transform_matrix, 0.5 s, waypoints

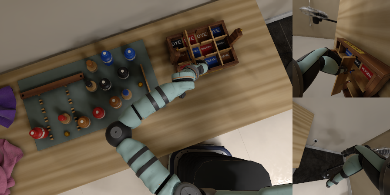R 418 -405 1052, 0 0 -100, 96 -30 0, 81, tips 13 -10 103, 18 89 104, 3 90 105. L 590 156 885, 51 14 -85, -24 97 1, 1, tips 12 -33 105, 18 -46 105, 3 -46 106. Base. Camera 315 356 1978, 12 0 -99, 1 -100 0
right matrix: 0.296 0.955 -0.002 0.418 0.955 -0.296 0.003 -0.405 0.002 -0.003 -1.000 1.052; gripper: 0.081; thumb: 0.013 -0.010 0.103; index: 0.018 0.089 0.104; middle: 0.003 0.090 0.105
left matrix: -0.829 -0.237 0.506 0.590 -0.195 0.972 0.135 0.156 -0.524 0.013 -0.852 0.885; gripper: 0.001; thumb: 0.012 -0.033 0.105; index: 0.018 -0.046 0.105; middle: 0.003 -0.046 0.106
base: 0.000 0.000 0.000

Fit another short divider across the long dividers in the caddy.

right matrix: 0.296 0.955 -0.002 0.418 0.955 -0.296 0.004 -0.405 0.003 -0.003 -1.000 1.052
left matrix: -0.812 -0.254 0.525 0.589 -0.213 0.967 0.138 0.157 -0.543 0.000 -0.840 0.882; gripper: 0.000; thumb: 0.013 -0.047 0.099; index: 0.017 -0.038 0.102; middle: 0.003 -0.040 0.103
